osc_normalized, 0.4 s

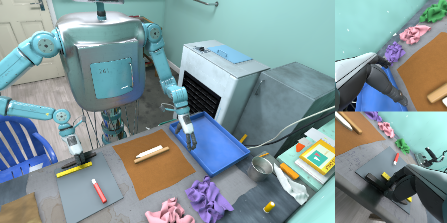R 294 -252 25, 0 0 -100, 100 0 0, 11, tips 15 33 124, 22 58 125, 5 60 125. L 494 195 129, 0 0 -100, -100 0 0, 96, tips 15 12 123, 21 -106 124, 4 -106 125. Base. Camera 945 -253 814, -62 46 -64, 53 84 9

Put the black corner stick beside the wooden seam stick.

[0.018, 0.053, 0.173, 0.000, 0.000, 0.000, 1.00, 0.000, 0.000, 0.000, 0.000, 0.000, 0.000, 0.000, 0.000, 0.000, 0.000, 0.000, 0.000, 0.000, 0.000, 0.000, -1.00, 0.000, 0.000, 0.000, 0.000, 0.000, 0.000, 0.000, 0.000, 0.000, 0.000, 0.000, 0.000]
